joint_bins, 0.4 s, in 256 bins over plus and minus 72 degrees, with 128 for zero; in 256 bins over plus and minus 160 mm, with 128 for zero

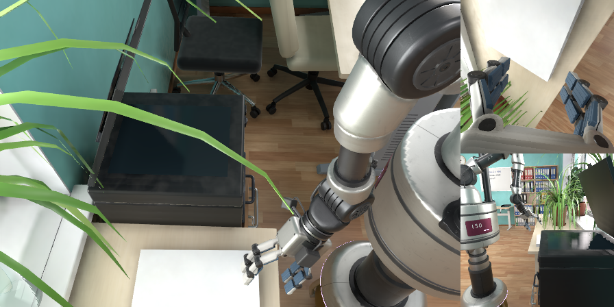R joints -64 53 136 -12 -43 -65, 188 405 289, 12 55 -82, -61 -61 -50, 94. Torso joints 162. Camera 55 637 1061, 44 -41 -80, -68 -73 0

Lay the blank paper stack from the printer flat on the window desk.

done
